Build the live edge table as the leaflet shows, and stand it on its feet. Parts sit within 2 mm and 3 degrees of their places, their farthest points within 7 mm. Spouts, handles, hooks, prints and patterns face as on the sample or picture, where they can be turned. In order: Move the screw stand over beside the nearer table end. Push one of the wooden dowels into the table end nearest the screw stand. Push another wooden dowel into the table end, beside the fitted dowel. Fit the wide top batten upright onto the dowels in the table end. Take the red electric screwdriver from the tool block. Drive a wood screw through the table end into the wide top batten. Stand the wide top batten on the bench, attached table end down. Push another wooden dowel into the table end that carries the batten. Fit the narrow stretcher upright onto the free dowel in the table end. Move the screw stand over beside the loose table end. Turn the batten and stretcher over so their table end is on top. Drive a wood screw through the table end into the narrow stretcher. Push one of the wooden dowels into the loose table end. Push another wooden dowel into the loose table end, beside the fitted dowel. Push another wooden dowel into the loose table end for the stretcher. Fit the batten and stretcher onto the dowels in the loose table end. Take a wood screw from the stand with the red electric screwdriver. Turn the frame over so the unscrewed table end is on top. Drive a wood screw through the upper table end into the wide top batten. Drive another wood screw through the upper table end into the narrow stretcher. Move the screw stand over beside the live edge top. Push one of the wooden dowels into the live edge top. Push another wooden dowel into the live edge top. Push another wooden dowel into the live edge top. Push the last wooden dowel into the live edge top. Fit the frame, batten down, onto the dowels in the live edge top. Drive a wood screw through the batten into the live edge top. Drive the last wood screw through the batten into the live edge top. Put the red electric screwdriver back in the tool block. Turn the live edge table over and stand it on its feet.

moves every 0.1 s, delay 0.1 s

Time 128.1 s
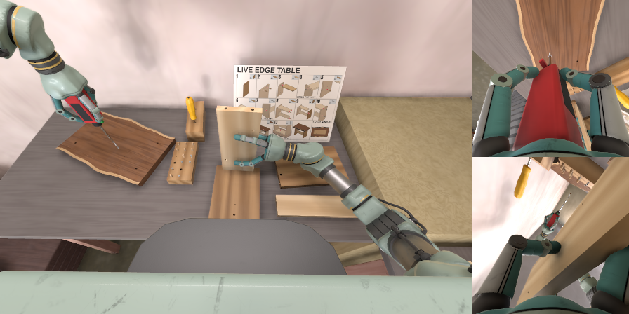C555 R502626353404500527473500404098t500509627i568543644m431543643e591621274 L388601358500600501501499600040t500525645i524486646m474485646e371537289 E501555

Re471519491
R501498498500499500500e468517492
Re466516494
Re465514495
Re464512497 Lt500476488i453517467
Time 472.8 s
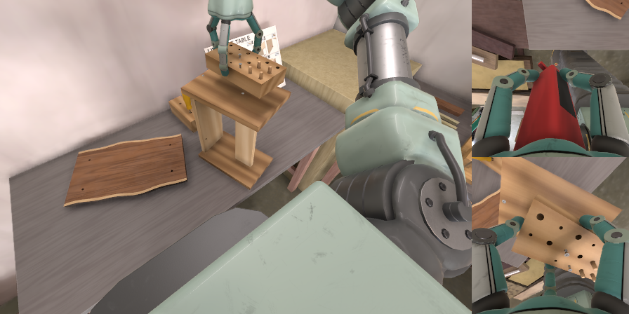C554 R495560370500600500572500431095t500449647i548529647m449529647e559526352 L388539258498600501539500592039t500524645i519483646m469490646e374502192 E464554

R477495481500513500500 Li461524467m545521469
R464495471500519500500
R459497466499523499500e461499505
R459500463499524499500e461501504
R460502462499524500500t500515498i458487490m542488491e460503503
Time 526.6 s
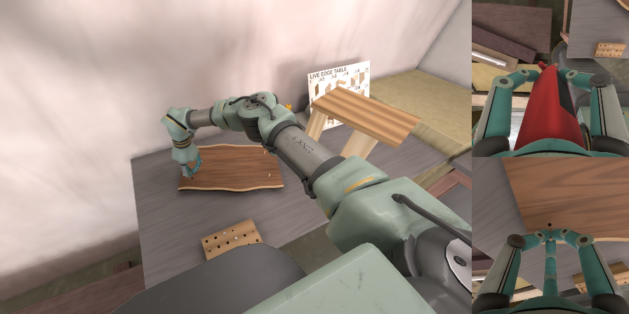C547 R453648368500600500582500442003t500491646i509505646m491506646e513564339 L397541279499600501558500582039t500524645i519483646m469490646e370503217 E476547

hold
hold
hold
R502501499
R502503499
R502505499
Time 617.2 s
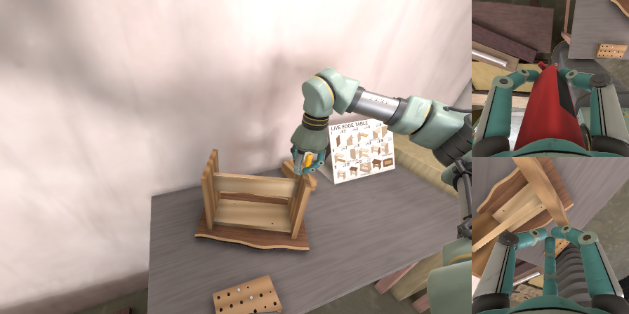C535 R549591359499600502533502406000t500490642i508500642m497501642e607544317 L401546286499600501565500576039t500524645i519483646m469491646e368509227 E481535

R508507494t500522485i473487476m527485473
R502505497t500516490i480491484m521488482
Rt500509494i486494491m514491489
Rt500503498i493498496m507495495
Rt500497501i501502501m499499500
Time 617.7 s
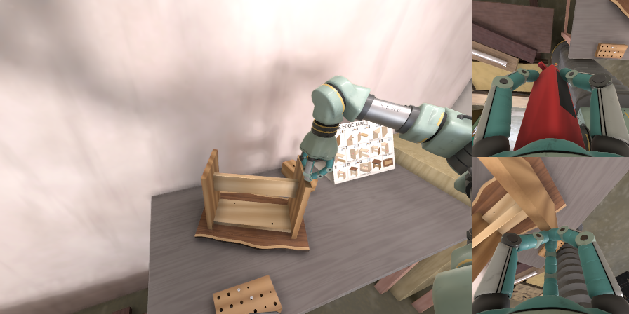C535 R553594357500600500533500406000t500490642i509498641m498502642e608545315 L401547286499600501565500576039t500524645i519483646m469491646e368509227 E481535

Rt500494502i506505503m494502503
Rt500495502
Rt500503499i497500499m503497498
Rt500519490i478489484m522487482
R499499499t500530479i465482467m534481464
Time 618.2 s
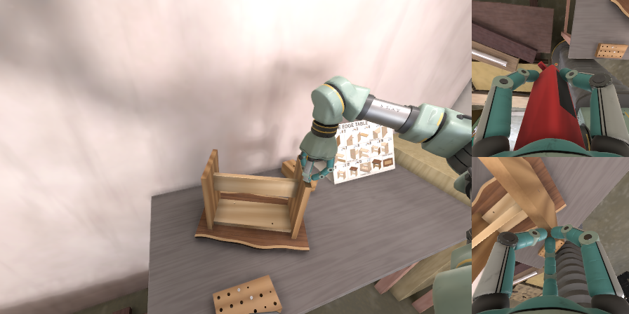C535 R553594357500600500533500406003t500488643i511501642m495502643e608545315 L401546286499600501565500576039t500524645i519483646m469491646e368509227 E481535

Rt500526482i470485471m530483468
R499499499t500519487i477489480m523486477
Rt500512492i483494488m516489485
Rt500506496i490498494m509492492
Rt500500499i497503500m501496498
Rt500494502i504507504m494501503
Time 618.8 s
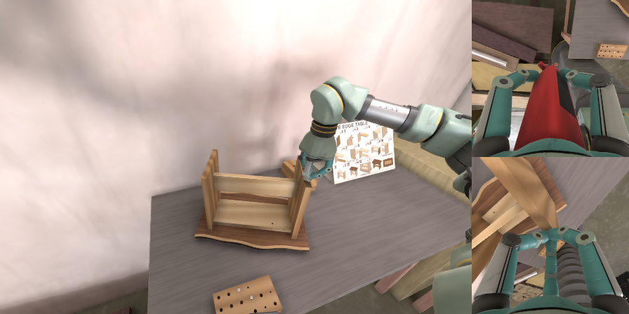C535 R552594357500600500533500406000t500490642i509499641m497503642e608545315 L401546286499600501565500576039t500524645i519483646m469491646e368509227 E481535

Ri505507504m493501503
Rt500496502
Rt500513494i485492490m515491489
Rt500526483i469483473m531483471
Rt500530478i465481465m534481462
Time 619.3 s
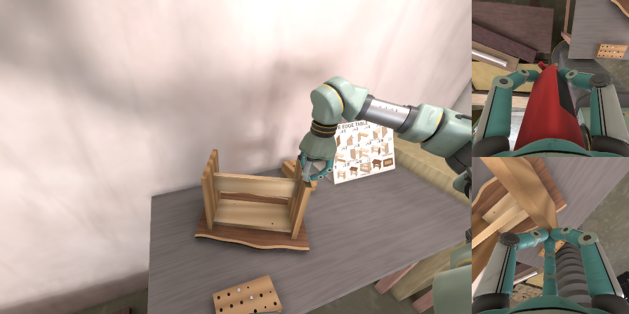C535 R552594357500600500533500406000t500491642i507500641m497501642e608545315 L401546286499600501565500576039t500524645i519483646m469491646e368509227 E481535

Rt500522485i474487477m527485473
Rt500515490i480491485m521488482
Rt500509494i487495492m515492489
Rt500503498i494499497m507496495
Rt500497501i502503502m500500501
Rt500494503i506505504m495503503
R500501499t500495502
R500504499t500505498i495498497m506497496
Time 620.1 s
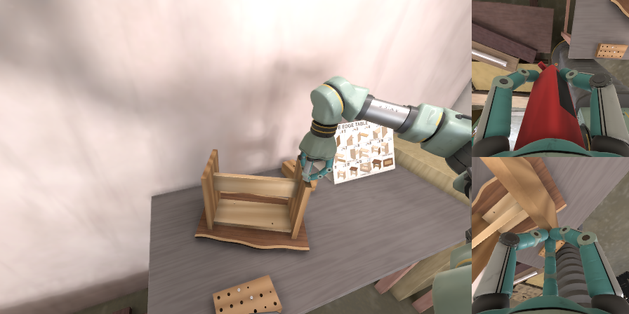C535 R552595358500600500533500406008t500485645i513504644m493504644e608545315 L401546286499600501565500576039t500524645i519483646m469491646e368509227 E481535

R500507498t500521488i476487481m523487480
R500509498t500531477i465481464m534480462
R500511498t500524482i471485472m529483469
R500511499t500517488i477489481m523486478
R500514498t500510494i483494489m515488487
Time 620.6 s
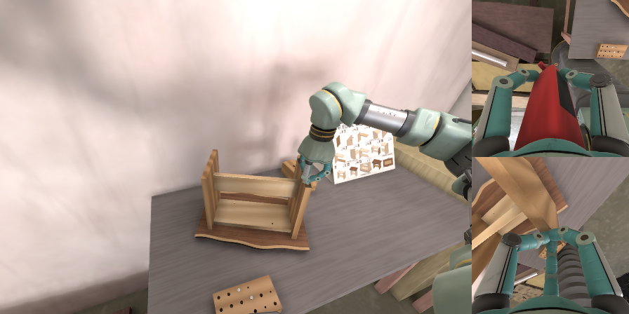C535 R552597358500600501533501406000t500493640i508499640m500504640e608547316 L401546286499600501565500576039t500524645i519483646m469491646e368509228 E481535

R500517498t500514492i479492485m519485482
R500517498t500523483i468486470m529480467
R500516499498500499500t500524483i467486470
R501514498t500524484m530479468
R501511498i466486471
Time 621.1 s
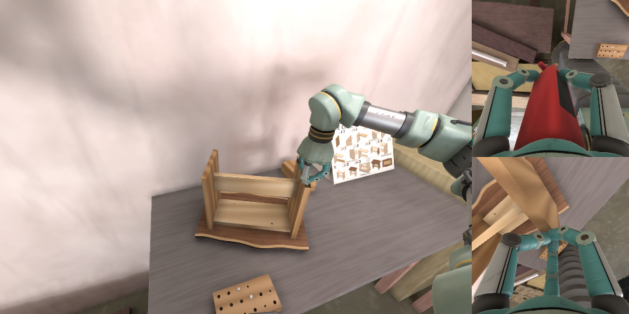C535 R552598359500600502532502405000t500495639i509498640m502505640e608547317 L401547287499600501565500576039t500524645i519483646m469491646e369509229 E481535

R502507497
R501505497t500523484m528477468
R501504496i464489470m523477470
Rt500516488i465496473m515479477
Rt500514490i468500477m511478481
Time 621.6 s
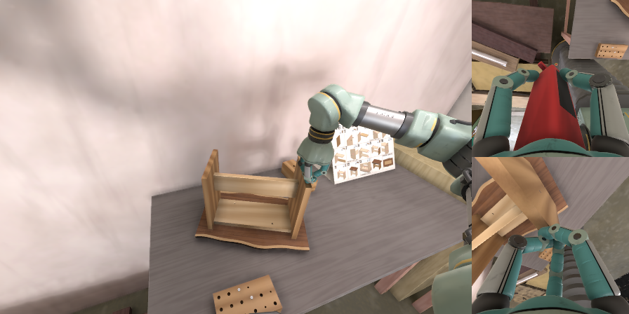C535 R552598358500600500533500406010t500504636i506485636m518505632e608547316 L401547287499600501565500576039t500524645i519483646m469491646e368509227 E481535

Rt500515489i467499475m513477480
Rt500491510i498517508m479496514
R503502498t500485509i503515507m477503513
R503497498t500477508i511519507m470507512
R503492499t500470506i517522505m465511509
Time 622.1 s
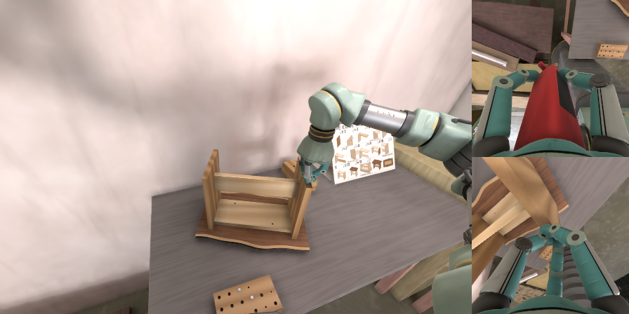C535 R552596358500600501533501406005t500493644i513491643m503509642e609547316 L401547287499600501565500576039t500524645i519483646m469491646e369509228 E481535

R502484499t500467505i521525504m463514508
R500477499t500473502i521524501m471509502
R499472499t500485501i512515501
R498472498t500494499m490501500
R498475498t500499499i501502500
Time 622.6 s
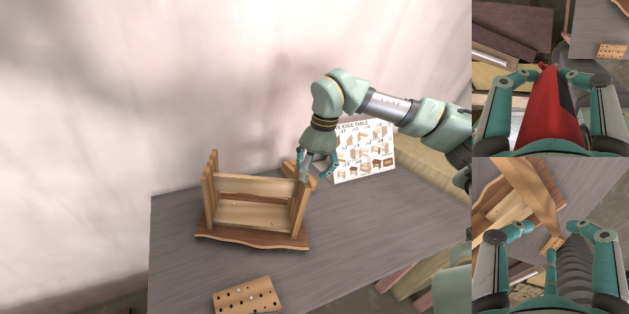C535 R551588358500600500533500405059t500462648i533519647m468519646e607542316 L401546286498600501565500576039t500524645i519483646m469491646e368509227 E481535

R498480499
R500488499
hold
hold
hold
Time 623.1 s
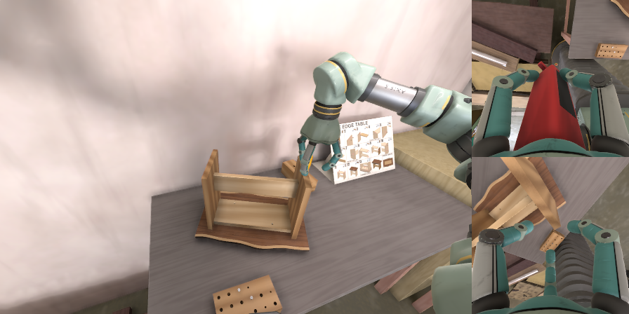C535 R551583358500600500533500405060t500462647i533519646m468519646e606539316 L401546286499600501565500576039t500524645i519483646m469491646e368509227 E481535

hold
B500499500
B498493500
B495482500
B492470500
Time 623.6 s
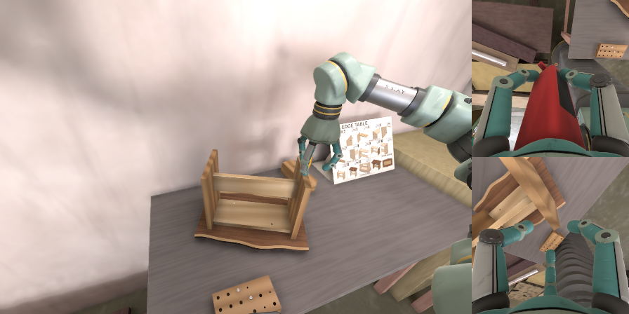C535 R552582358501600500533500405060t500462647i533519646m468519646e609539316 L401547286499600501565499576039t500524645i519483646m469491646e371509227 E481535

B489459500
B486450500
B485444500
R502499499 B484442500
B484442500
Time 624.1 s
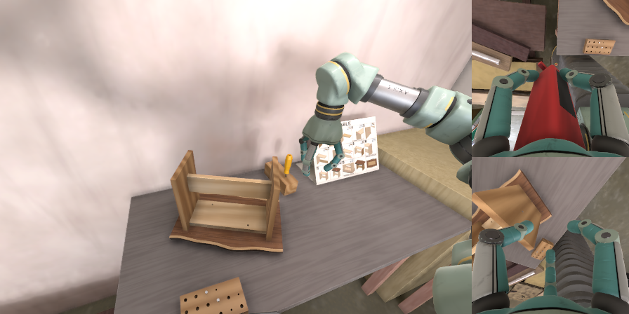C535 R552583358500600500533500405060t500462647i533519646m468519646e606539316 L402546286498600501565500576039t500524645i519483646m469491646e368508227 E481535

B485444500
B487449500
B488457500
B490466500
B494477500
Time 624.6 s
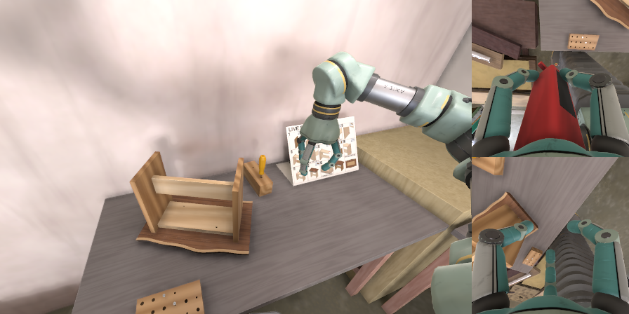C535 R550583358500600500533500405060t500462647i533519646m468519646e602539316 L400546286498600501565500576039t500524645i519483646m469491646e365509227 E481535

B497489500
hold
hold
hold
hold
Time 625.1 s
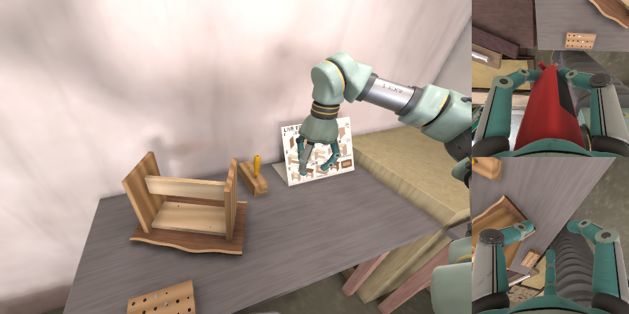C535 R551582358501600500533500406060t500462647i533519646m468519646e607539317 L401547286499600501565500576039t500524645i519483646m469491646e369509227 E481535

hold
hold
hold
hold
hold
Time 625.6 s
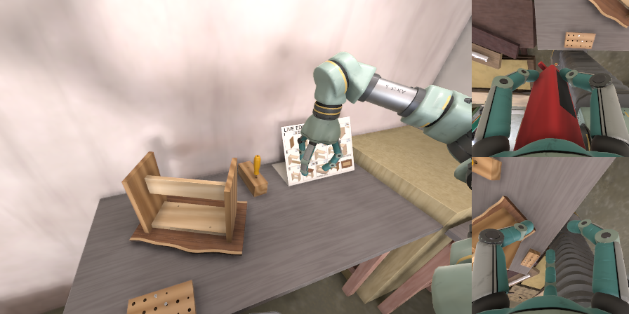C535 R551583358500600500533500405060t500462647i533519646m468519646e605539316 L401546286498600501565500576039t500524645i519483646m469491646e368509227 E481535

hold
hold
E505505
E526520
E554540
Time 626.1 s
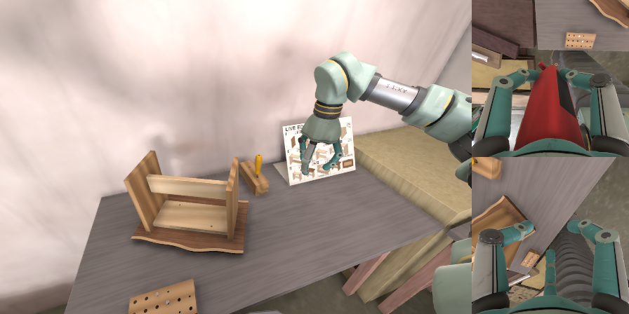C536 R555582356500600500530500405060t500462647i533519646m468519646e608539313 L403546289499600501567500574039t500524645i519483646m469491646e369508231 E483536

E575555
E576556
E554540
hold
hold
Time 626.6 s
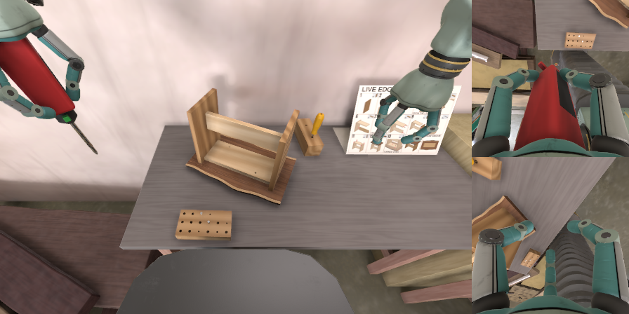C550 R593577334500600500498500400060t500462647i533519646m468519646e630533276 L428541319499600502587500549039t500524645i519483646m469491646e377503275 E502550

hold
hold
hold
hold
L503504499500501500500
L507511499500503500500
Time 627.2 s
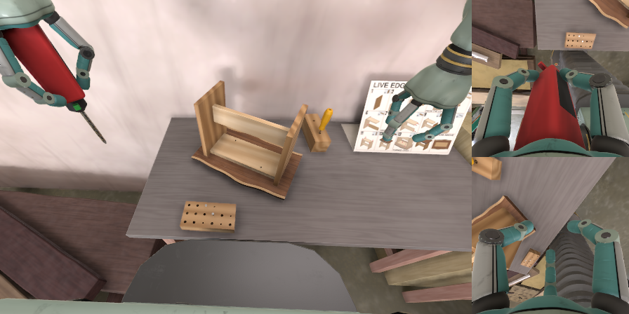C550 R594577333500600500497500400060t500462647i533519646m468519646e631533275 L429541320499600502588500548039t500524645i519483646m469491646e377503276 E502550

L514523499500505500500
L519533500500507500500
L525544501500509500500
L530552501500511499500
L533556501500512499500
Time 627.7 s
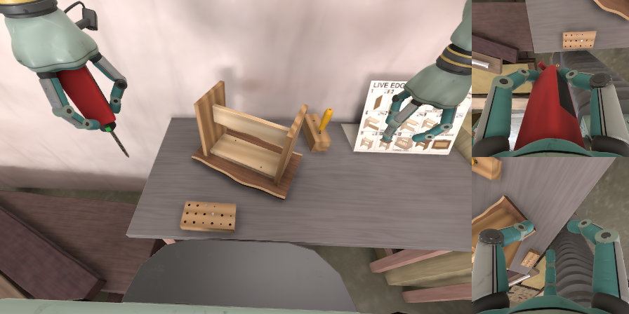C550 R594577333500600500497500400060t500462647i533519646m468519646e631533275 L438558321499600502593501537039t500524645i519483646m469491646e378510286 E502550

L533558501500512499500
L533558501500512499500
L533558501500513499500
L533558501500513499500
L533558501501512500500
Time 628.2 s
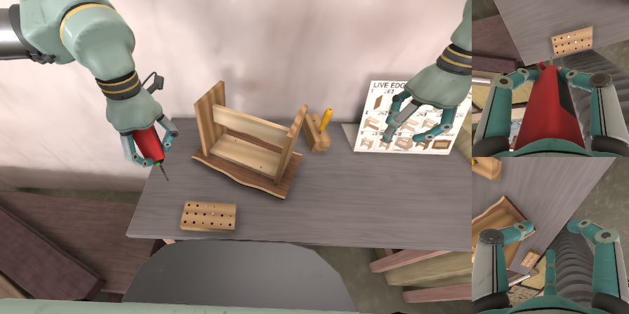C550 R594577333500600500497500400060t500462647i533519646m468519646e631533275 L454586322500600501598500518039t500524645i519483646m469491646e387523301 E502550

L532557502501512500500
L532556501501512499500
L529550501500511499500e529529525
L524543501500509499500e526525520
L517531501501507500500
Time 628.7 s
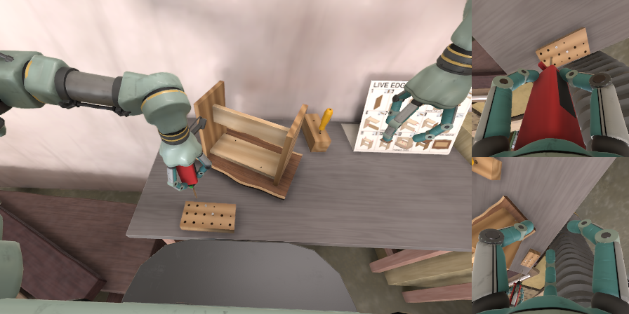C550 R594577333500600500497500400060t500462647i533519646m468519646e630533275 L468612323500600501600500500039t500524645i519483646m469491646e400537314 E502550

L511520500501504500500
L505509499
L501502498500501499500
hold
hold
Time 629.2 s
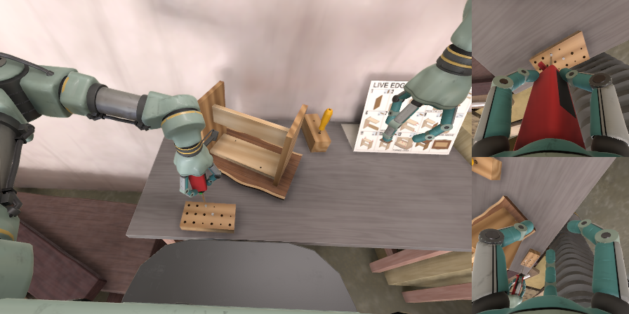C550 R594577333500600500497500400060t500462647i533519646m468519646e630533275 L471618323501600502600500496039t500524645i519483646m469491646e403541317 E502550

hold
L499500499
L499502499
L499505499
L499507499
L499507499
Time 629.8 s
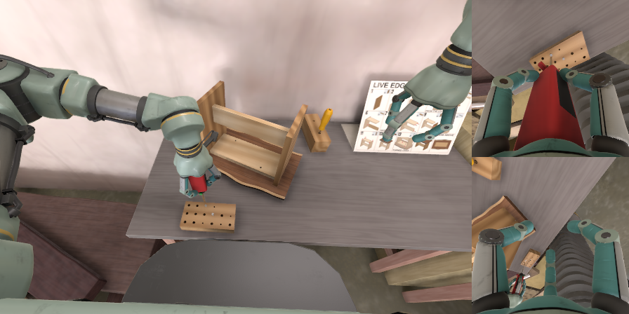C550 R594577333500600500497500400060t500462647i533519646m468519646e630533275 L471619323501600502600499496039t500524645i519483646m469491646e403542317 E502550

L499506498500499501500
L499505498
L499504498
L499503499
L499503499
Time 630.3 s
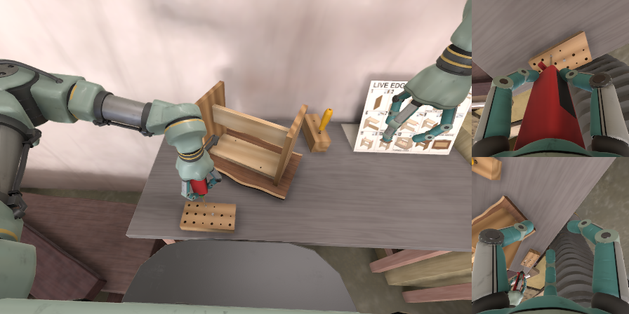C550 R594577333500600500497500400060t500462647i533519646m468519646e630533275 L471623323500600502600500496039t500524645i519483645m469491646e404544317 E502550

hold
hold
hold
L499498499
L499494499
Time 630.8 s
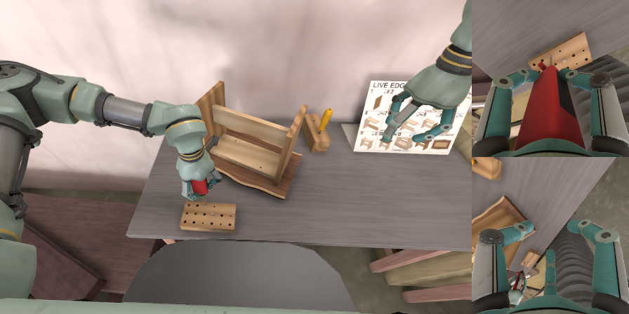C550 R594577333500600500497500400060t500462647i533519646m468519646e630533275 L471623324500600502600500497039t500524645i519483646m469491646e404544318 E502550

L499490499
L499486498
L499483498
L499480498
L499478499
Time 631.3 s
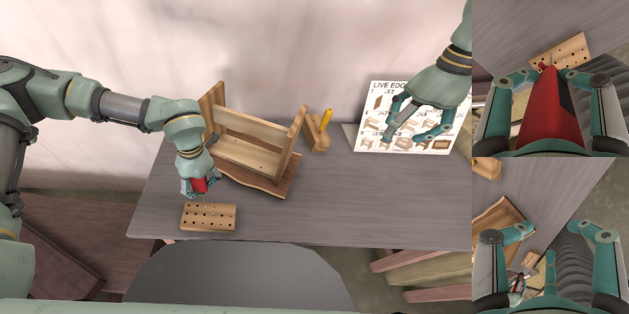C550 R594577333500600500497500400060t500462647i533519646m468519646e630533275 L471618323500600502600500496039t500524645i519483646m469491646e404540317 E502550

L500476500500499500500
L503475502500494499500
L508475505500488499500
L514477509500480499500
L519480513500473500500
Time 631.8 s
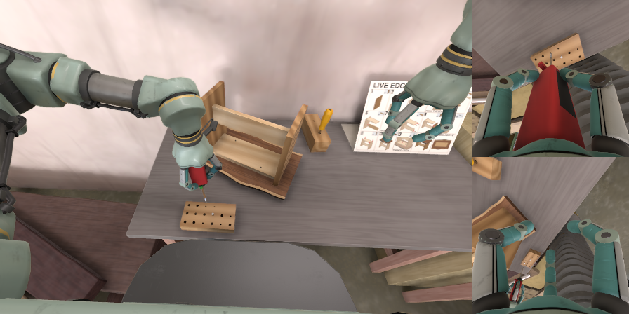C550 R594577333500600500497500400060t500462647i533519646m468519646e631533275 L474607325500600502600499510039t500524645i519483646m469491646e405535317 E502550

L524482517500467499500
L527485518500464499500
L528486519501462499500
L528487519501461499500
L527486519501461499500
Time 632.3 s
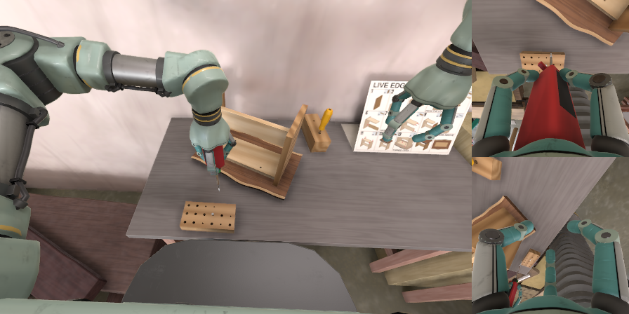C550 R594577333500600500497500400060t500462647i533519646m468519646e630533275 L485601333500600502582499557039t500524645i519483646m469491646e417534321 E502550

L527486518500462499500
L527486518500462499500
L528486519501461498500
L528486519501461498500
L528486519501461498500
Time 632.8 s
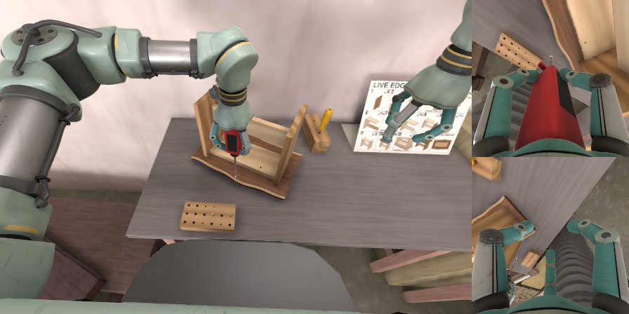C550 R594577333500600500497500400060t500462647i533519646m468519646e630533275 L498596343500600503533497594039t500524645i519483646m469491646e431534324 E502550

L527486519501462498500
L527487519501462499500
L526489519500463499500
L526493518500465498500
L522505518501471498500
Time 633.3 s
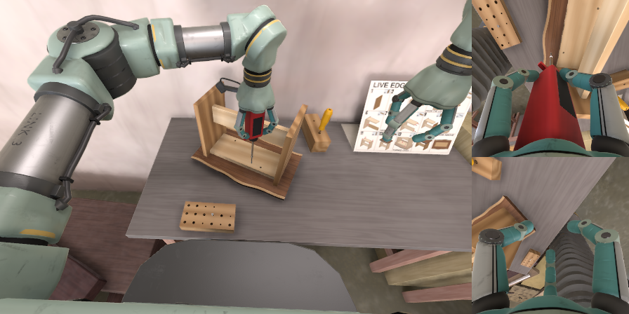C550 R594577333500600500497500400060t500462647i533519646m468519646e630533275 L513591353501600503467497594039t500524645i519483646m469491646e447534325 E502550

L518518516501478499500
L513529514501486500500
L509533512501492500500
L505529508
L502521505
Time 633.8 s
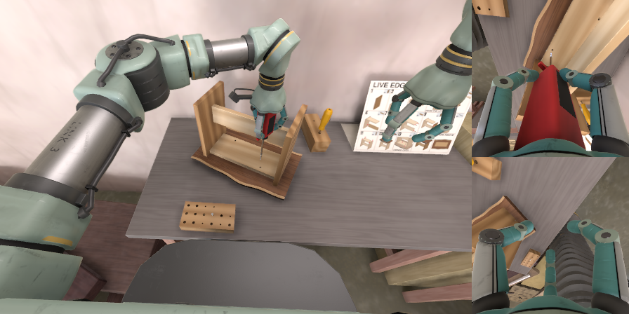C550 R594577333500600500497500400060t500462647i533519646m468519646e630533275 L519604360500600504446497584039t500524645i519483646m469491646e456543325 E502550

L500510501
hold
L498498498500500499500
hold
hold
